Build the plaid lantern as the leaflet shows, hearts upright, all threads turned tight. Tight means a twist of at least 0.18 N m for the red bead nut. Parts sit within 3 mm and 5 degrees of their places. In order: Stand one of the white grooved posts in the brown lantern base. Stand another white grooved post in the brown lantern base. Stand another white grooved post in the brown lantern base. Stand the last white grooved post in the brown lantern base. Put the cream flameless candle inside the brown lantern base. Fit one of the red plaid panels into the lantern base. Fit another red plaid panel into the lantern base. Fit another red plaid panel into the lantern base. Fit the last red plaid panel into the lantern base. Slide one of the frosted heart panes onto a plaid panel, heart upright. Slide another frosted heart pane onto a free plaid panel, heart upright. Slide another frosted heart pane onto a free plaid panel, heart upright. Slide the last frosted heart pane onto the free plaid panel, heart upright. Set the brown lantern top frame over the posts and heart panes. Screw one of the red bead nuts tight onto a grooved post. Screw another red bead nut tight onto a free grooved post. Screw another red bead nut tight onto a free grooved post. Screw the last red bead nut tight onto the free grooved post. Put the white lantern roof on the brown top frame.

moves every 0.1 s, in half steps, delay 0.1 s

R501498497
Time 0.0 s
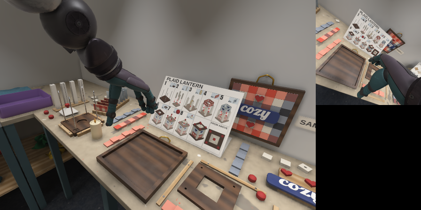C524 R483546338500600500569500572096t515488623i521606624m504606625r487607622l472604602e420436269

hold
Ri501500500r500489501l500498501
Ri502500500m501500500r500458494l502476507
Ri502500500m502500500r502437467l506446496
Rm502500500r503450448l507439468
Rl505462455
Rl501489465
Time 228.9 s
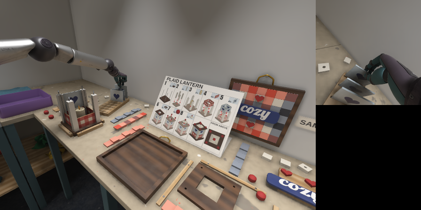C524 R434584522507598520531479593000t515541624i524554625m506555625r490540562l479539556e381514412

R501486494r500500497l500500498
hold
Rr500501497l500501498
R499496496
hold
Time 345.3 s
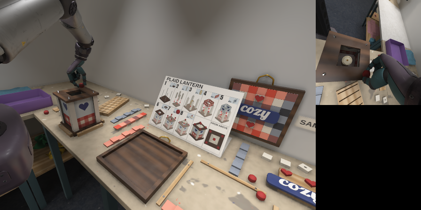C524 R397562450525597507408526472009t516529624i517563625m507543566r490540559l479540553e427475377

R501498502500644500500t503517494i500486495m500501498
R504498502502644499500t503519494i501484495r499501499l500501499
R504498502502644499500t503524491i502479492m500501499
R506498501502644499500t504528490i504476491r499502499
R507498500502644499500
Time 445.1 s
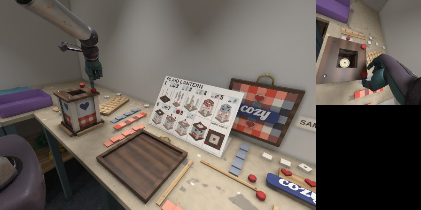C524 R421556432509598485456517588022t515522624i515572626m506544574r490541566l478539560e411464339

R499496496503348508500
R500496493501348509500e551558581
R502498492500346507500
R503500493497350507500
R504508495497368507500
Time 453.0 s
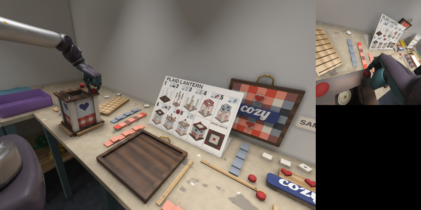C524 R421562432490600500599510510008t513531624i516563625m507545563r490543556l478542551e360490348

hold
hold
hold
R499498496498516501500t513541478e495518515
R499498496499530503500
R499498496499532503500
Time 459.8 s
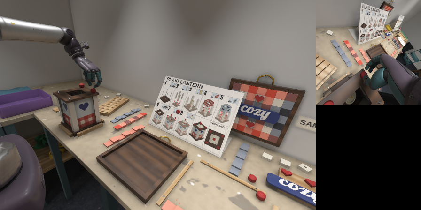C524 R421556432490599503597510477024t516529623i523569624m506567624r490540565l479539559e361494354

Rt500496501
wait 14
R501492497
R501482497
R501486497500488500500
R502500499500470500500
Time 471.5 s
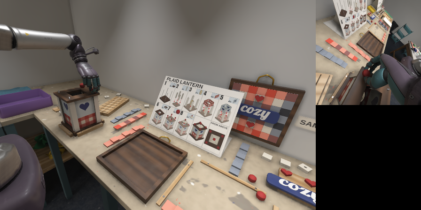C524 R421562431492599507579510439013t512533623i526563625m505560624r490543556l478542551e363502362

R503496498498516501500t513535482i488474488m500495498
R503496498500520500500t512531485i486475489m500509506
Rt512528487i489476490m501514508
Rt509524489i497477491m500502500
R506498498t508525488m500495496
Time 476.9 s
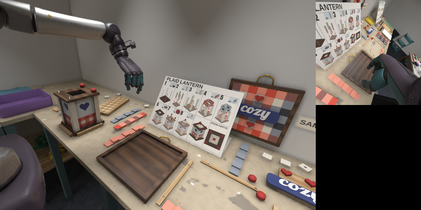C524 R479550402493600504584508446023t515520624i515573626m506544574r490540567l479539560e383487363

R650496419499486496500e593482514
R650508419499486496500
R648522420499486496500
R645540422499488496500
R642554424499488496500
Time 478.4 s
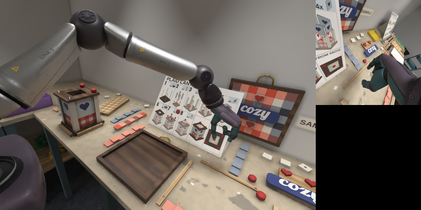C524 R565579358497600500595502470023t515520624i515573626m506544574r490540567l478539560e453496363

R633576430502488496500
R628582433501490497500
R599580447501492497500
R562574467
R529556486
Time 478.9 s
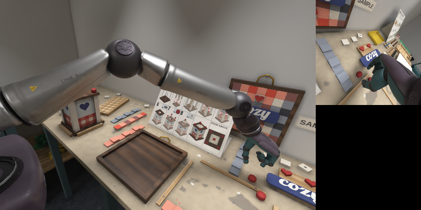C524 R591595345499600499597501477023t515520624i515573626m506544574r490540567l478539560e478512350

R511536495
R504520499
R502510499
hold
hold
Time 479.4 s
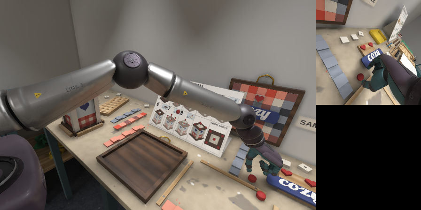C524 R593601344499600500597501477023t515520624i515573626m506544574r490540567l478539560e483518347

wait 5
R497498502
hold
hold
hold
R497508502
R494518506
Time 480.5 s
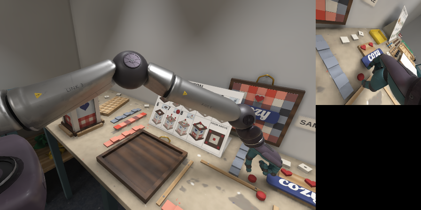C524 R593601344499600500597500477023t515520624i515573626m506544574r490540567l478539560e482519347

R493528507
R491534508
R494536506
R495534503
R498528501
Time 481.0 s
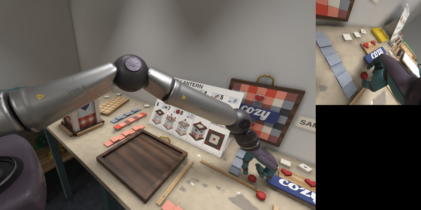C524 R592607345499600500597501477023t515520624i515573626m506544574r490540567l478539560e483521348

R497522499
hold
hold
hold
hold
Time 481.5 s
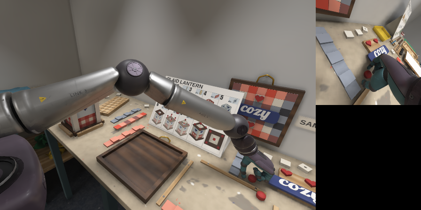C524 R592611346499600500597500477023t515520624i515573626m506544574r490540567l478539560e483524349

R498498497t500505500i500495500
R497498495
Rt500505500i500494500
Rt500504500i500494500
Rt500504500
R499498498t500504500
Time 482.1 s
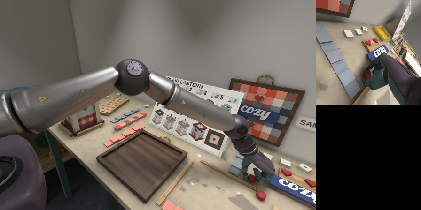C524 R592611345500600500597500477013t515527624i515566626m506544574r490540567l478539560e483524348

Rt501509498i501490497m500500499r500500499l500500499
Rt502518494i503480493m500500497r500500497l501500497
Rt502521493i504478492
Rt501518494i503481493m500500497r500500497l501501497
R499490498m500500497r500500497l501500497
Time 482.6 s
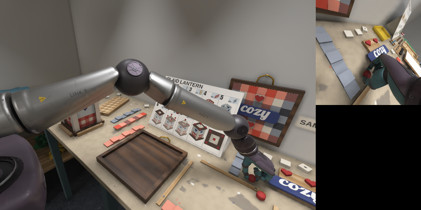C524 R592611345499600500597500477009t515530624i517563625m506544572r490540564l479539557e483524348

R497480499t502516495i502483494m500500497r500500497l500500498
R497464499t502515496i502484495m500500497r500500497l500500498
R497452499t502514496i502486495m500500497r500500497l500500498
R499452498t502512497i502487496m500500497l500501498
R499460498t501511497i502488496m500500497r500501497l500501498
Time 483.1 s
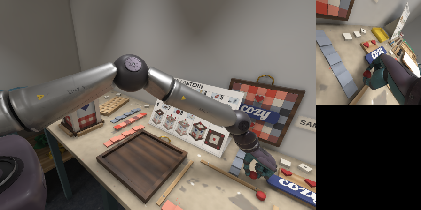C524 R592606345500600500597500477009t515529624i515563625m507544567r491540559l479540553e483521348

R499474498t501510497i502489497m500500497
R497482499l500501499
Ri501490497m500501498r499501499l500501499
Rt501511497i501488496
Rt501513497i502487496r499501499
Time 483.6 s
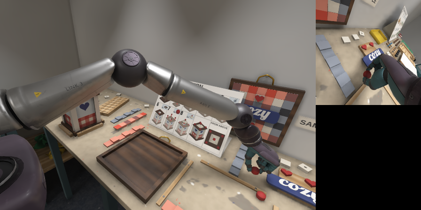C524 R592601345500600500597500477010t515529624i515563625m507545563r490542557l478541551e482518348

R499498498i502486496r500502499
Rt501514496
hold
Rt501511497i502488496
Rt501509498i502490497
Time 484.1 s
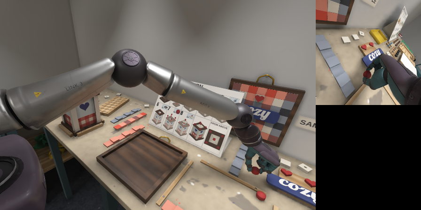C524 R592601345499600500597500477010t515529624i515563625m507545563r490543556l478542551e482518348

Rt500507499i501492498
hold
Rt501507498i501493498
Rt501506498i501494498m500500501r500499501l500500501
R489480502502494499500t501504499i501496499m500499503r500499502l501499502e492484505
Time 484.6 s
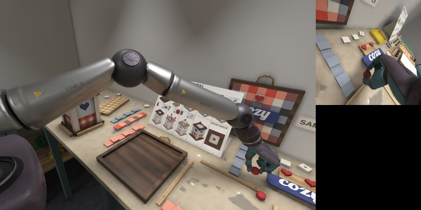C524 R592601345499600500597500477011t515528624i515563625m507545563r490543556l478542551e482518348

R472450509502486499500t501505499i501495499m500499504r500499503l501499503e476448504
R444424520502470499500t501509498i501491498
R409418533500450500500t501514496i502486495m500501500r499500500l500501500
R379424545500434500500i502487496m500501498r500500498l500501498
R362432552498424501500t501512497i502488497r500501498
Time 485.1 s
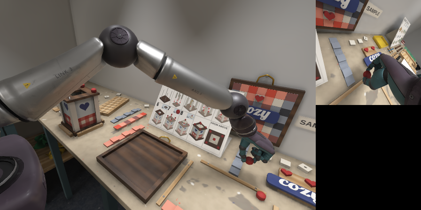C524 R583591348500600501600500495010t515529624i516562625m507544566r490542558l478541553e476505347

R355436556500420500500t501513497m500500498r500501498
R354436557500418500500i501488496l500500499
R354436557500418500500t501510498i501490497
R354436557500418500500t501507499i501492498
R352436556500418500500t501505499i501495499m500500501r500500501l501500501
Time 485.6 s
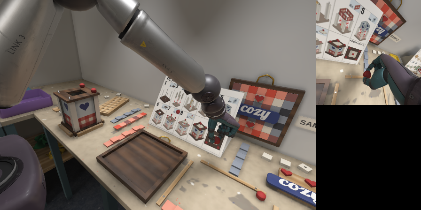C524 R554578359500600500588500548010t515528624i515563625m507545563r490543556l478542551e463476327

R354438555501418502500t501504499i501496499m500500502r500499502l501499502
R354438555501418502500i500496499m500499503r500499503
R356438554501418502500t500503499i500497499m499499504r500499503l500499503
R356438554501418502500m499499504r500499503
R356438554499420503500t500502499i500498499m500500504r500499503l500499503
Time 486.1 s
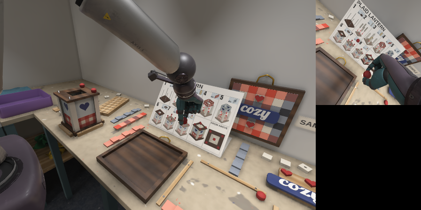C524 R525566371501600500548500588011t515528624i515564626m506544567r490542560l478540554e451465310

R356440554499420503500t500504499i500495499
R354440555499420503500t501509498i501491498m500501500r500500499l501500500
R354444555499418503500t501514497i502486496m500500497r500501498l501501498
R351450554501416504500t502517496i503484495r500500497
R350462555501416504500t501513497i502486496m500500497r500501497l500501498
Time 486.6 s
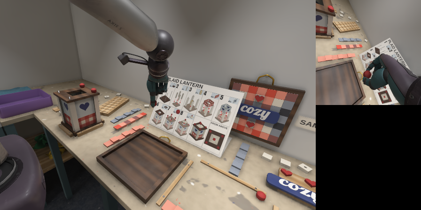C524 R495554382502600499493501600009t515529624i515563626m507544568r490542560l479540555e441460306

R348474556501416504500t501510498i502489497m500500497l500501498
R348488556499414503500t500507498i501492497r500501498l500501498
R346496557501414502500t500505498i501494498m500501498e511506531
R346502557501414502500t500504499i500496499m500501500r499500500
R346506557501414502500m500500502r500499502l500499501
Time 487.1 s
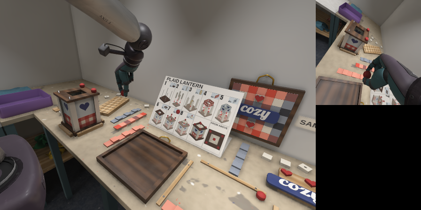C524 R465550394501600500438501578011t515528624i516563625m507544564r490542557l478542552e439460309

R346506557499414503500t501509498i501491498
R346506557498414501500t501511498i502489497m499500500r500501500
R346506557500414500500t501509498i502490497m500501498r500501498l500501499
R345506556500414500500t501507498i501493498
R345506556501414502500t500505499i500495499r500500499
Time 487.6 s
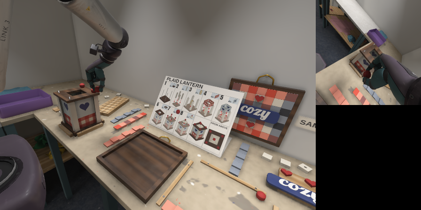C524 R434552406501600500404501529010t515528624i516563625m506545564r490542558l478541552e445464321

R344506557501414502500t500504499i500496499m500499502r500500501l501499501
R345506558501414502500m500499503r500499502l501499502
R345506558500416500500t501503499i501496499m500499503r500499503l501499502
R345508556500416500500i501497499m500500503r500499503l500499502
R345510556500416500500m500500503l500499502
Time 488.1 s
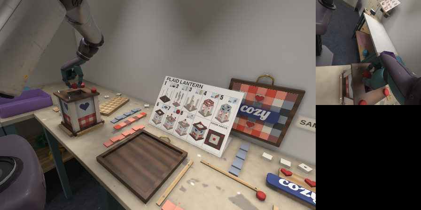C524 R402553418500600500405500469011t515528624i515563626m507544567r490541560l479540554e446475345

R364514548500426500500t500507499i500494499
R397518536500444500500t501512498i501489497m500500499r500500499l501501499
R435518521502464499500t501517495i502483494m500500497r500501497
R465514509503478501500t501514496i502486495l501501498
R482508502t501510497i502490497m500500497r500501497l500500498
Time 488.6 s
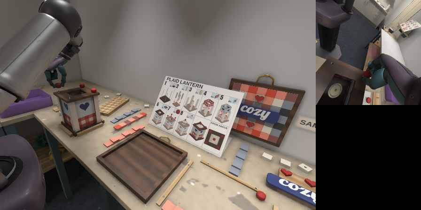C524 R379557427500600500427500432009t515529624i515563625m507544567r490542559l479541554e433490368

R491504501t500507498i501493498m500500497l500500498
R496500501500498500500t500506499m500501498l500501499
Ri501494499
Ri501493498
R499500496i501494498m499500501
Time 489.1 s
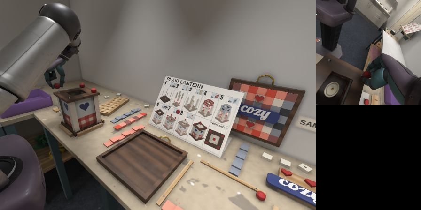C524 R378557427500600500429500429011t515528624i515563626m507545564r490542557l479542552e431492370

Rt501505499i501495499r499500501l500499501
Rt501504499i500496499m500499503r499499502l500499502
Rt501505499r500499502
Rt500504499
Ri500496499m500500502r500500502l501500501
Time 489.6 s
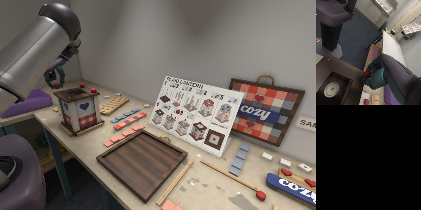C524 R378558427500600500429500429011t515528624i515563625m507543567r490541559l478541554e431492370

hold
Ri501496499m500500502l501499501
Rt501505499i501495499
R501498494t501506499i501494499m500501500
Rm500501499r500500499l500501499
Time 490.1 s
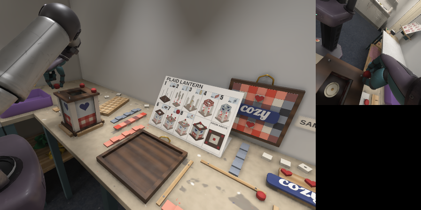C524 R378558427500600500429500429010t515528624i515563626m507543569r490541561l479540555e431492370

hold
Rt500504499i500495499
Rt500503499i500496499
Ri500497499m500499501r500500501l500499501
Rt500502499m499499502r500499502l500499502
R502498496i500498499m499500503
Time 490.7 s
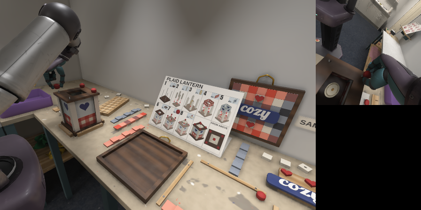C524 R378558427500600500429500429011t515528624i515564626m507544568r490541561l478540555e431492370

R506504494t500503499i500497499r500500502l501500502
R509510492t500508499i501493499m500500501r500500501l501500500
R507512493t501512498i502488497m500500498r500501499l501500499
R504510495t502518495i503482494m500500497r500500497l500500498
R502508496t501514496i502485495m500500497l500500498
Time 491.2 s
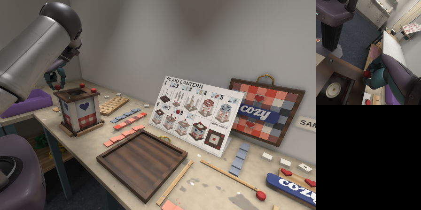C524 R379559426500600500429500429010t515529624i515563626m506544569r490541562l479540556e432491370

R501506497t501510497i501490497m500500497r500500497l500501498
R501506497t501507498i501492498m500500497l501501498
R501506497t501506499i501494499r500501498
Rt501504499i501496499l500500499
R501502497i500496499m500500502r500500501l500500501
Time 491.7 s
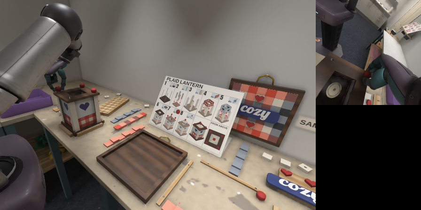C524 R379561426500600500429500429010t515528624i515563626m506544565r490541558l479541553e432492370

Rt500503499i500497499m500500503r500500502l500500502
Ri500498499m500500504r500500503l500499503
Rt500502500m500500503r500500503
Rt500504500i501496499m500500503l500499502
Rt500508498i501492498m500500501
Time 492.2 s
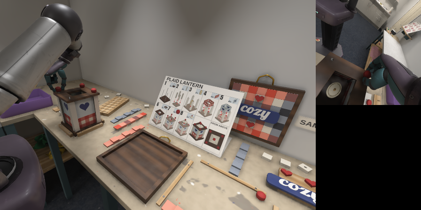C524 R379561426500600500429500429011t515528624i515564626m506543569r490541562l478540556e432492370

Rt501512497i502488497m500501498r500500498l501501498
Rt501510497i501490497m500500497
Rt501508498i501491498m500500497r499500497
Rt501507498i501492498m500500497r499500497l500501498
Rt501506498i501493498r500501498
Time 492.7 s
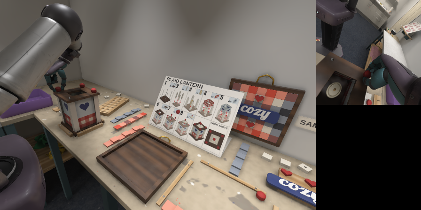C524 R379561426500600500429500429010t515529624i515563626m506544567r490541559l479540554e432492370

R499500496t500505499i501494498r500501499
R499502496t500505499i500495499m500500501r500500501l500500501
R501504497t501508498i501492498
R501504497t501513497i502489497m500501500r500500499l500500499
R501502497500510500500t501511498m500501498r500501498
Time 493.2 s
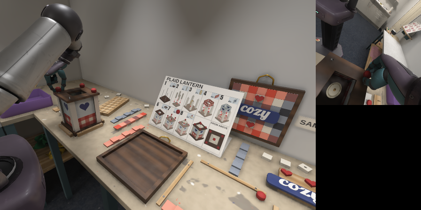C524 R379562426500600500429500429010t515528624i515563626m507544566r490542559l478541554e432492370

R499500496500530500500t501509498i502490497
R499500496500558500500t501508498i501492498m500500498r500501498
R498500497500590500500t501506499i501494499r500500499e527440439
R498500497500612500500t501506499i500495499m500500501r500500501
R498500497501624502500t502505499i500496499m500499503r500499502l501500501
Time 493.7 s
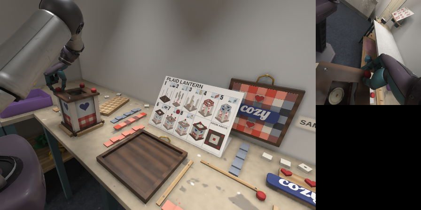C524 R379562426500600500410500457011t514528624i516563626m507545563r490543556l478541552e436488366

R501500497501628502500t502504499i500497499r500499503l501499502
R501500497501630502500i500498499m500499503r500499503l501499503
R501498497502630499500t502503499m500500503r500499503
R501498497502630499500t502505499i500496499m500500503l500500502
R501498497503622501500t502509498i501492498m500500501
